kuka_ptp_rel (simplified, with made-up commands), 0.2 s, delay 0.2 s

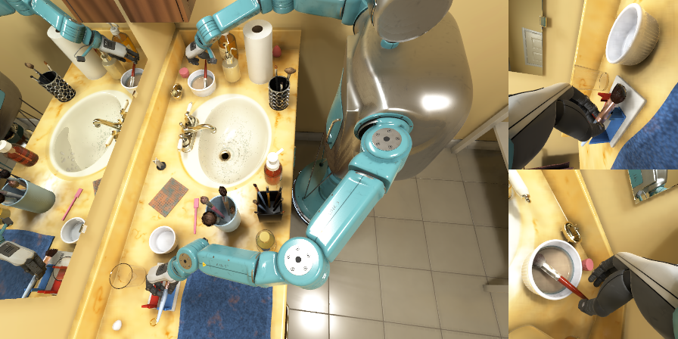R joints 96 25 -99 61 55 -66 35, 686 -266 102, -6 -40 -91, 100 4 -8, 38, tips 15 21 124, 21 74 125, 5 74 125. L joints 84 64 -97 67 35 -39 34, 600 615 55, 6 55 -83, -99 -7 -11, 9, tips 15 -34 124, 22 -58 125, 4 -58 125. Torso joints 292. Base. Camera 274 541 859, 14 -40 -91, -98 -15 -8

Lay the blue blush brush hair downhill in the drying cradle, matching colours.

R: PTP_REL {A1 -0.04, A2 0.00, A3 0.02, A4 -0.10, A5 0.01, A6 0.06, A7 -0.08}
R: GRIP(37.9)
L: GRIP(0.0)
